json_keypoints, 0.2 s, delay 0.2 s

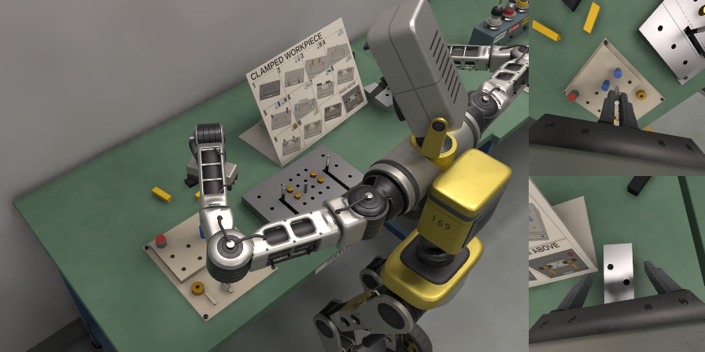R 432 -428 55, 50 -1 -87, -2 -100 0, 93. L 398 340 154, 1 1 -100, -90 -43 -1, 9. Base. Camera -303 875 1185, 48 -48 -74, -71 -71 1
{"right": {"points": [372.6, -427.1, 158.7, 433.5, -371.7, 54.8, 431.2, -484.3, 54.5]}, "left": {"points": [396.8, 338.9, 273.8, 384.7, 333.5, 153.7, 410.5, 345.9, 154.0]}, "base": [0.0, 0.0, 0.000]}

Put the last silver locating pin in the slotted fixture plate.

{"right": {"points": [372.7, -427.1, 159.6, 433.6, -371.7, 55.7, 431.4, -484.2, 55.4]}, "left": {"points": [379.0, 238.8, 263.0, 370.3, 234.5, 143.0, 388.4, 243.2, 143.0]}}
